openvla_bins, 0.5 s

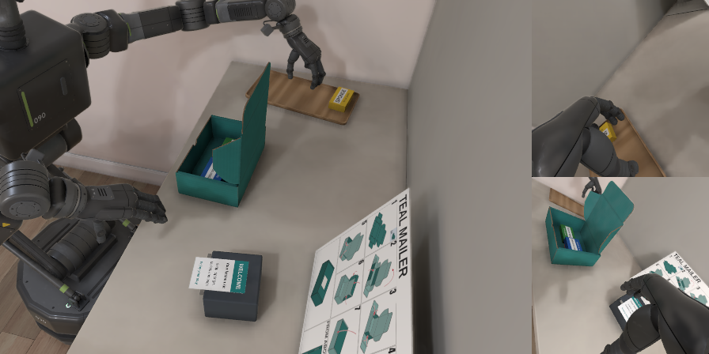R -264 90 861, 11 64 76, 87 -43 24, 96, tips 15 -12 123, 21 106 124, 4 106 126, -13 107 121, -28 104 102. L 112 -297 1350, -5 71 71, -85 -40 34, 66, tips 15 -6 125, 24 -87 126, 7 -88 125, -10 -40 66, -21 -39 59. Base. Camera 1674, 4 -70 -71

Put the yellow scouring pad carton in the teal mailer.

128 129 128 128 129 130 255 128 128 128 128 128 128 128 128 128 128 128 128 128 128 128 145 133 125 127 134 134 177 128 128 128 128 128 128 128 128 128 128 128 128 128 128 128 128 128 128
